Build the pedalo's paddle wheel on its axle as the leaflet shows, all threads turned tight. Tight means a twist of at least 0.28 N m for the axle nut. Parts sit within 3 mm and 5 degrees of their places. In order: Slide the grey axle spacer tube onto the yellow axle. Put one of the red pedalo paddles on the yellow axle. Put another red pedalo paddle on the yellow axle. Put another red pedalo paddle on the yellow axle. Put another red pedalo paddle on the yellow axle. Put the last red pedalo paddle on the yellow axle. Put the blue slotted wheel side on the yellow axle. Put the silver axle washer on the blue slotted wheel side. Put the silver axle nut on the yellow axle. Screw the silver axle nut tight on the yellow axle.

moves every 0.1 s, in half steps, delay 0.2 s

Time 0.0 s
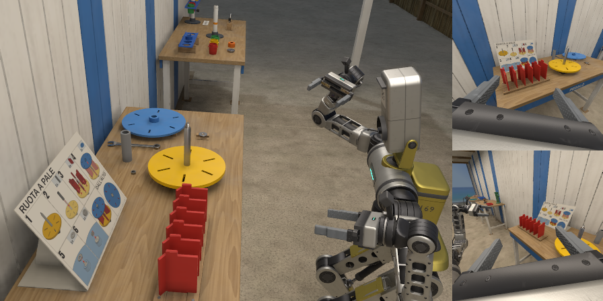C529 R590633594433512427426479564110e617686672 L565656451412520543547525585110e632715435

hold
R500496500 L500496500
R500484500e500484500 L500484500e500484500
R500468500e500468500 L500468500e500468500
R500454500e498454499 L500454500e498454499
R500448500e497450496 L500448500e499448497
R500454500e498454499 L500454500e501454498
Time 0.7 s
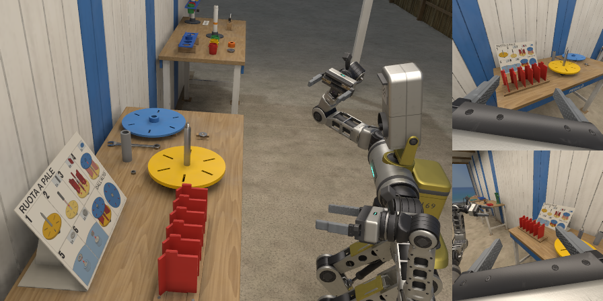C529 R590626594433512427426479564110e616680672 L565649451412520543547525585110e631708434

R500458500e500458500 L500458500e500458500
R500458500e502458501 L500458500e500460500
R500460500e500460500 L500460500e500460500
R500462500e500462500 L500462500e500462500
R500462500e500462500 L500464500e500464500
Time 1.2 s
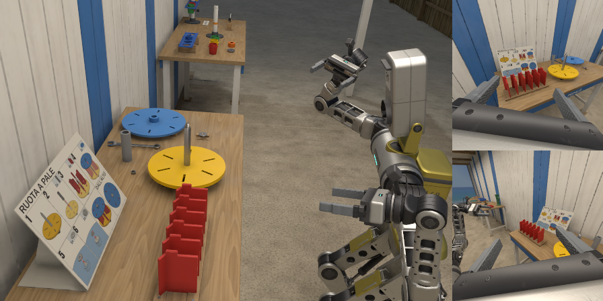C529 R590614594433513427426479564110e616668672 L565637451412520543547525585110e631696434

R500468500e502468501 L500470500e501470503
R500482500e504480505 L500482500e502482505
hold
L500500500
hold
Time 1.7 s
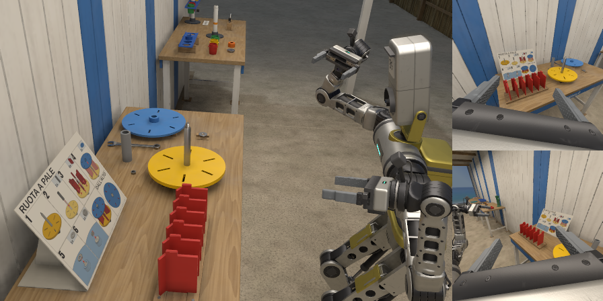C529 R590608594433512427426478564110e617661673 L565631451412520543547525585110e632690435

hold
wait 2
L499500502
L497502505501502498500
L493504508502504497500
L492506510503504495500e490500501
